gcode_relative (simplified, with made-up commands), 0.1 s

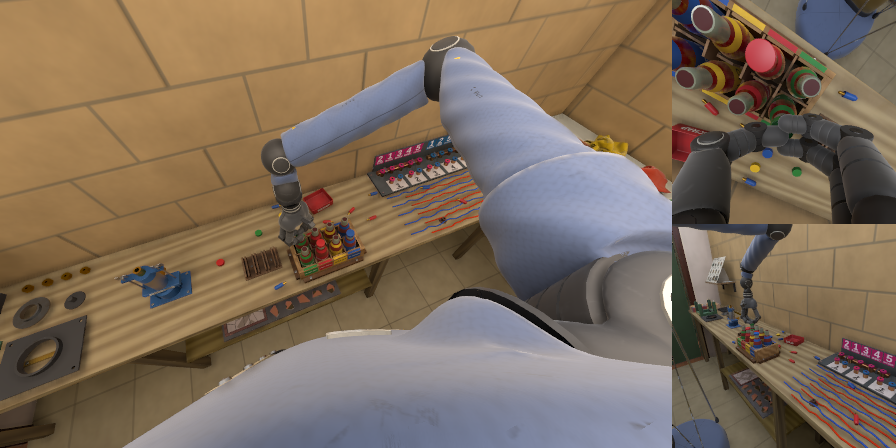R 585 -2 979, 0 1 -100, -58 82 0, 0, tips 0 -6 153, 15 3 155, -15 3 155. Base. Head -15 57. Camera 121 -22 1744, 53 -14 -84, -26 -97 0

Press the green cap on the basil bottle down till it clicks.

G91 G1 X0.2 Y-0.1 Z2.7
